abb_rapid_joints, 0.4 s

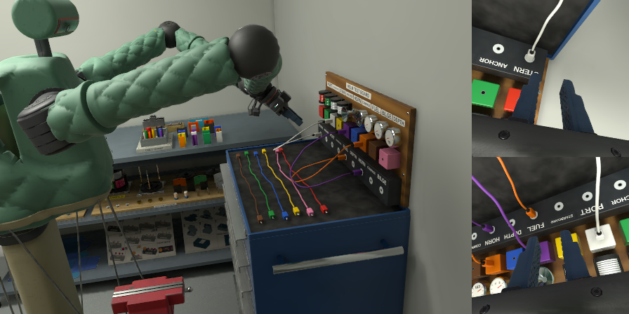R joints 108 26 -113 108 -124 82 -71, 843 -51 180, 65 -26 -71, 37 93 0, 25. L joints 112 39 -124 110 51 -54 89, 881 159 148, 70 -2 -72, 2 100 -1, 25. Torso joints 760. Camera 294 -1282 587, 22 90 -37, 96 -28 -10
T_ROB_R: MoveAbsJ [108.1,26.4,-113.4,108.1,-123.5,82.0,-70.6], vmax, fine, tool0;
T_ROB_R: g_MoveTo 24.8;
T_ROB_L: MoveAbsJ [112.3,38.7,-124.0,109.7,50.6,-54.0,88.8], vmax, fine, tool0;
T_ROB_L: g_MoveTo 24.8;
Set_torso [760.3];

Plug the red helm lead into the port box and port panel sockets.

T_ROB_R: MoveAbsJ [108.6,31.8,-114.3,110.5,-119.7,92.0,-60.1], vmax, fine, tool0;
T_ROB_R: g_MoveTo 27.8;
T_ROB_L: MoveAbsJ [112.8,34.2,-122.4,108.8,53.9,-65.0,98.8], vmax, fine, tool0;
T_ROB_L: g_MoveTo 27.8;
